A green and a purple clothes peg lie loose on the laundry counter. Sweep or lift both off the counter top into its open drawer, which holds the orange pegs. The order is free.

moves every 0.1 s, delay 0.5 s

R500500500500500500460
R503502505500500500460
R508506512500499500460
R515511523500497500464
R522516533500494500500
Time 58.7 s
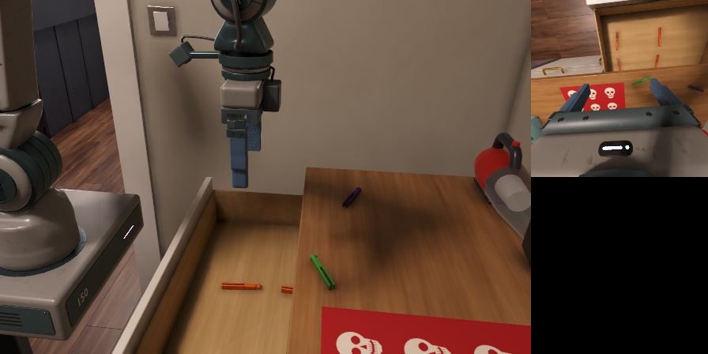C528 R494572394500600500512500599110e411490413

R527519541500489500500
R530521544500485500500
R530522546500482500500
R530522546500481499500
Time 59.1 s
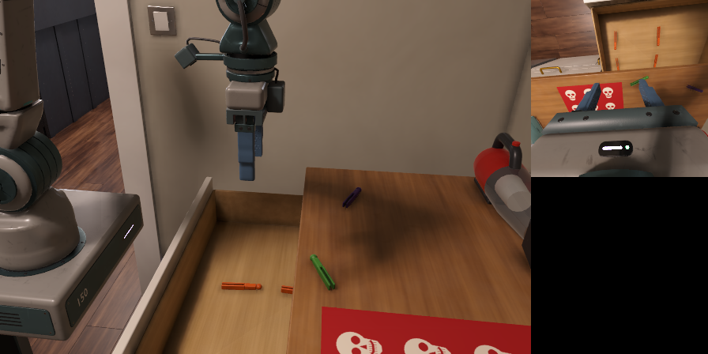C528 R496574397500600500511500599056e413491413

R530522546500481499500
R530522545500481499500
R530522545500481500500
R530521545500482500500
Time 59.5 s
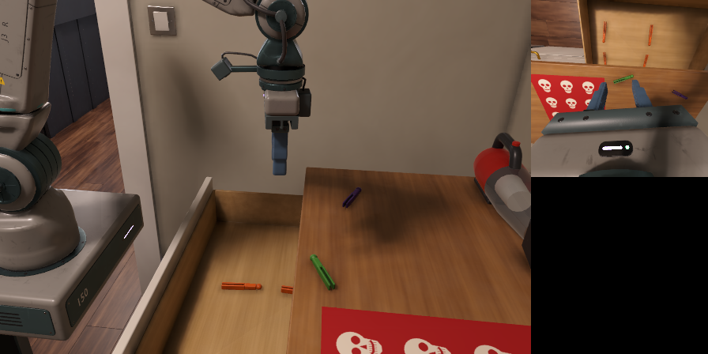C528 R507582414499600500494500600045e423493416

R530521546501482500500
R529522546501481499500
R529523545500481499500
R529523545500481499500
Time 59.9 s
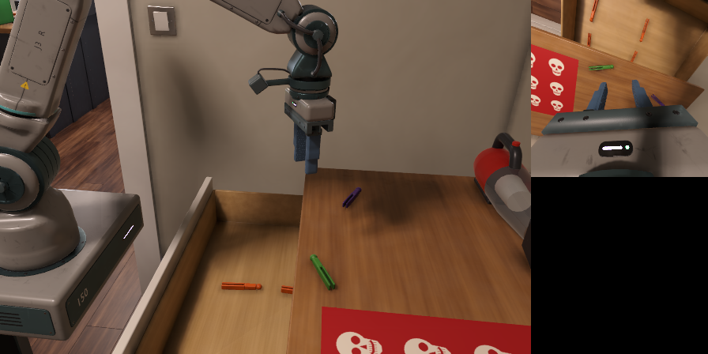C528 R519591433500600500467500595045e437498420

R529525545500482500500
R529526544500482499500
R528528543500482499500
R528529542500483499500
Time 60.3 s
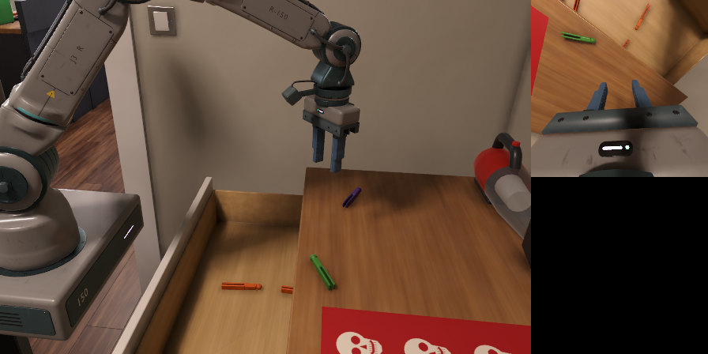C528 R531600452499600500443500582045e452508427

R524531536500487500500
R520531530501492500500
R513527520501496499500
R507521510
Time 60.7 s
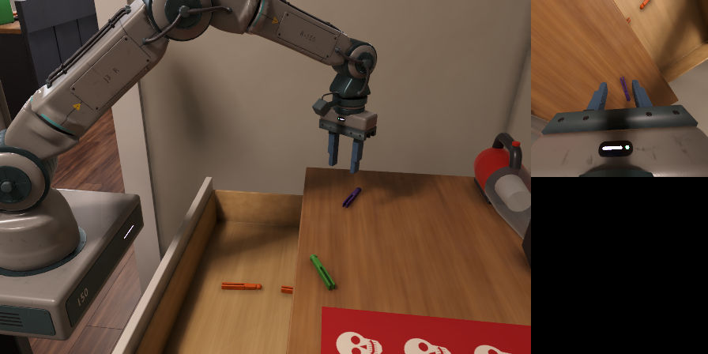C528 R543610471500600500424500565045e465522435

R503513504
hold
hold
hold
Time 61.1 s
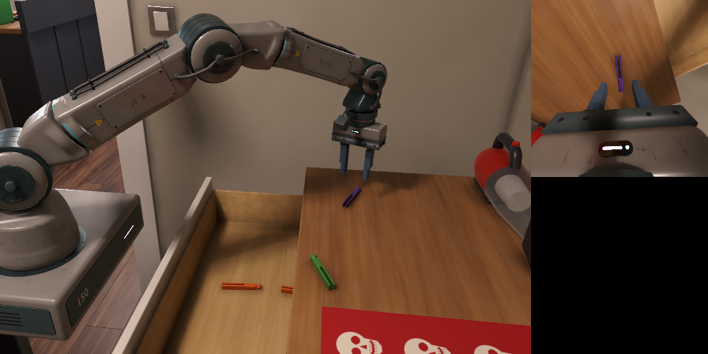C528 R552623485499600500414499552045e476541445

hold
R500501499
R499506499
R499511499
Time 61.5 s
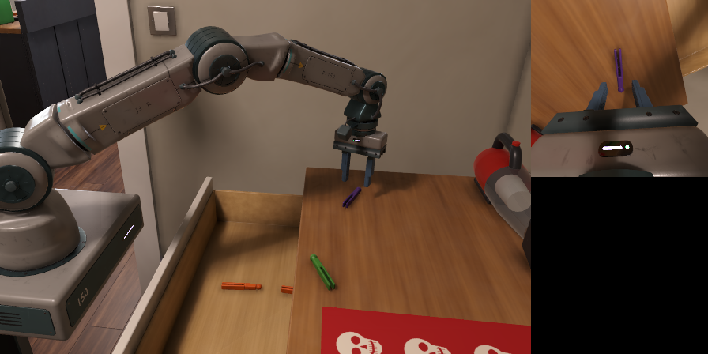C528 R553628487500600500414500551045e478546447

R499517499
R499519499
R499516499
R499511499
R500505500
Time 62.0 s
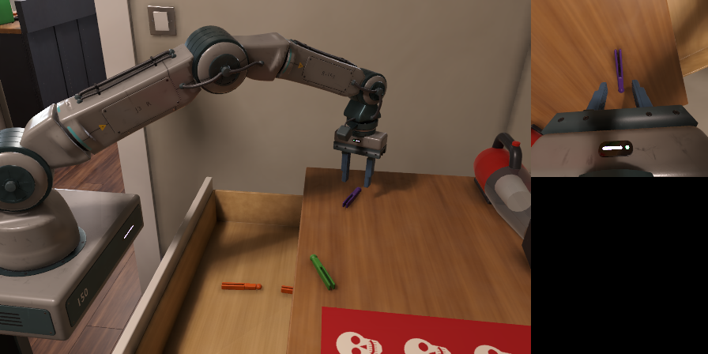C528 R553629487500600500414500551045e478546447

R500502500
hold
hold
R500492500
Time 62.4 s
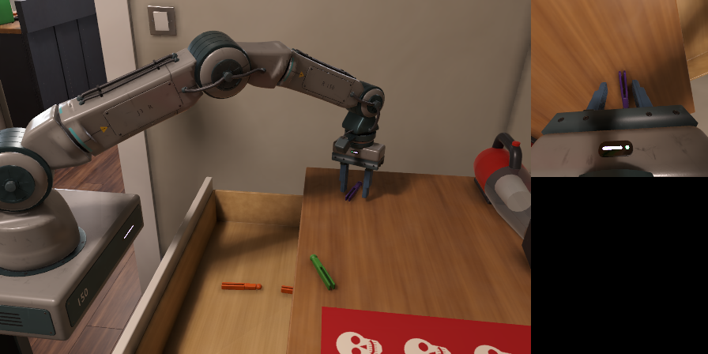C528 R553636486500600500414500551045e479549447

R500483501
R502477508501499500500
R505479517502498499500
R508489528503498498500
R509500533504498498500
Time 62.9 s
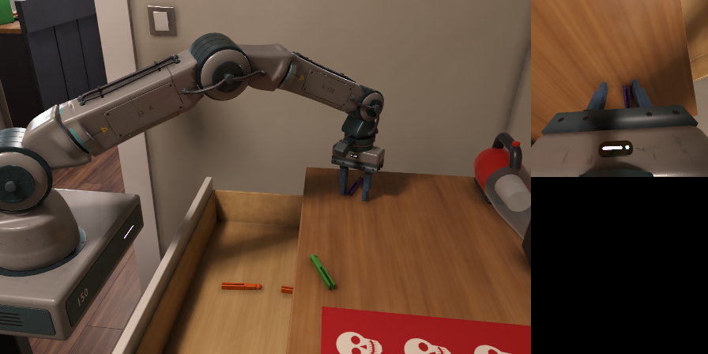C528 R553637486500600500414500551045e479549447

R508513526503498499500
R505520515502498499500
R502519506
R500514502
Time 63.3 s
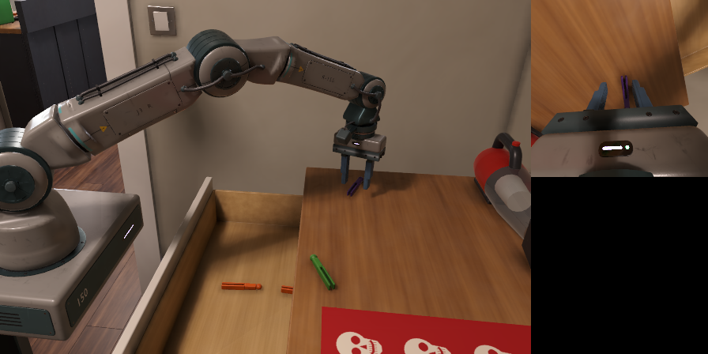C528 R554629489501600502414500550045e478548448

R500508500
hold
hold
hold
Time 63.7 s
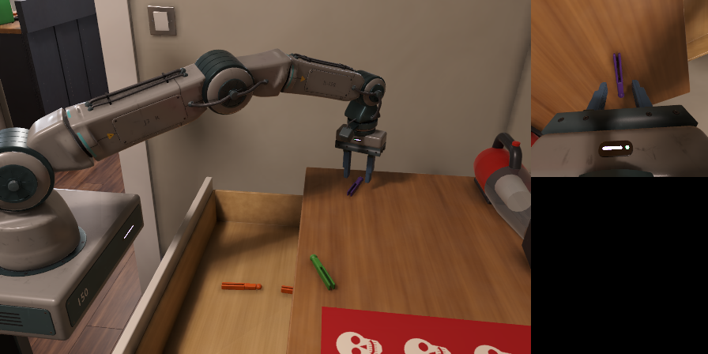C528 R557633500502600506412499548045e480559453

R500500500500500500460
R500500500500500500460
R500500500500500500470
hold
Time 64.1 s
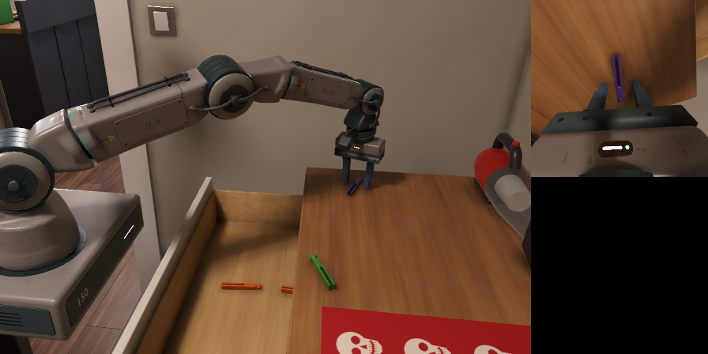C528 R557637500503600506412500548045e480560453

hold
hold
R499491500
R496481499
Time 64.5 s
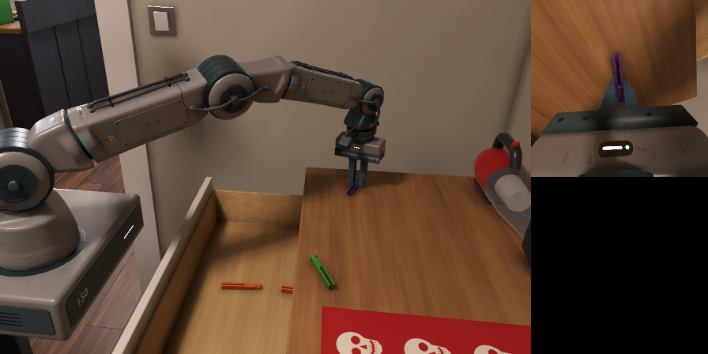C528 R557637500503600506412500548013e480560453

R485471497
R471469495
R458474493
R448484491
R444494491
R443499491
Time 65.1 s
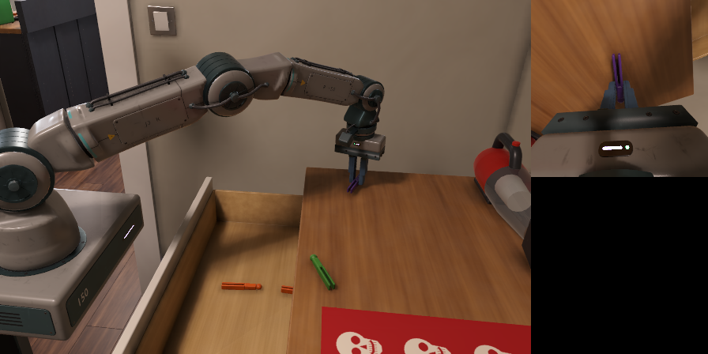C528 R556634500503600506412500548014e480558453

R443503491
R444507490500501501500
R445514489
R448522489
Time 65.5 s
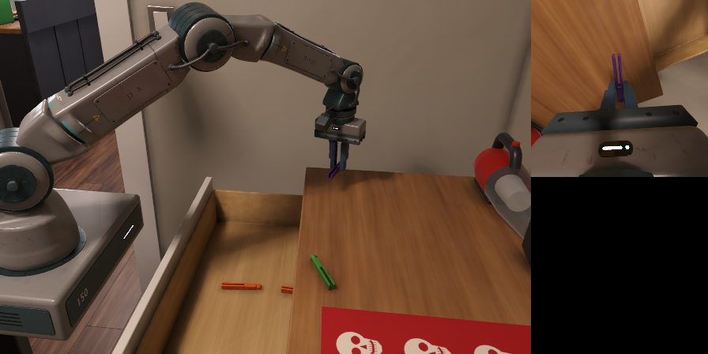C528 R541624498504600506412500547014e470534448

R454531489
R461538489
R470545489
R477550490
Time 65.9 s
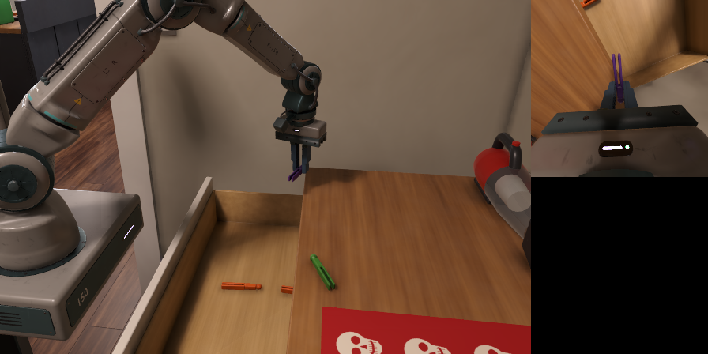C528 R518624494504600506412500548014e458518444

R486554491
R492555491
R496552492
R498548493
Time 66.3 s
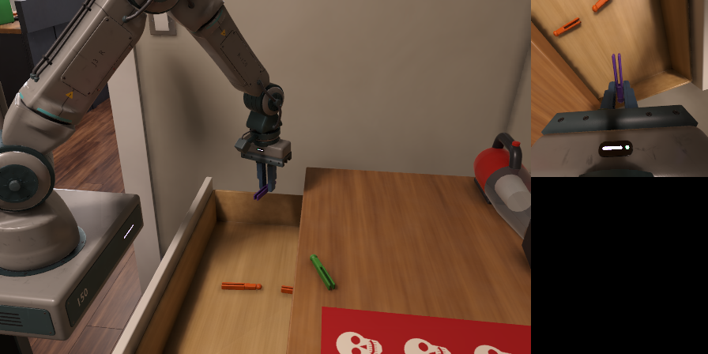C528 R498636489503600506412500548014e453513444

R499540495
R500533495
R500523497
R500515498
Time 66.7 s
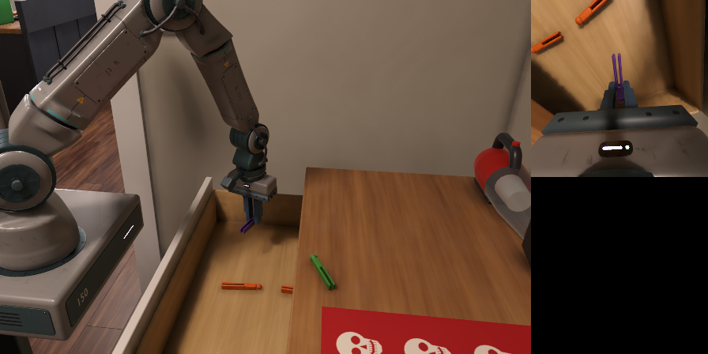C528 R492658486503600506412499548014e460523451

R500507499
hold
hold
hold
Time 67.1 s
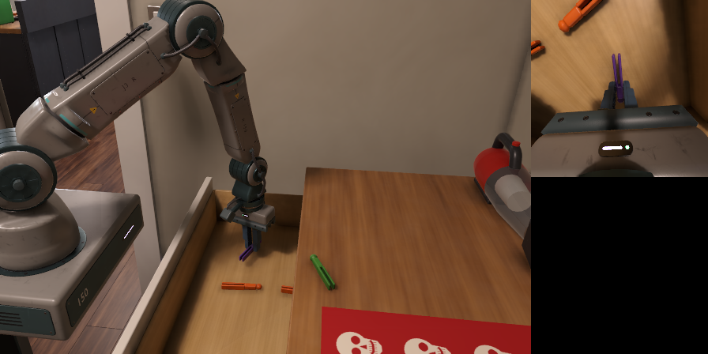C528 R491675483503600506412499548014e467535456

R500500500500499500531
hold
R500500499500500500500
hold
